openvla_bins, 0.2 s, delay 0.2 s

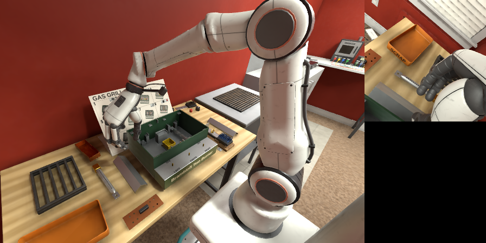R -209 74 647, 1 78 62, -70 45 -56, 34, tips 21 39 177, 34 94 178, 9 94 178, -14 57 94, -30 55 84. Base. Camera 1401, 7 -82 -57

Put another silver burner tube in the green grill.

103 155 121 128 128 128 64 128 128 128 128 128 128 128 128 128 128 128 128 128 128 128 128 128 128
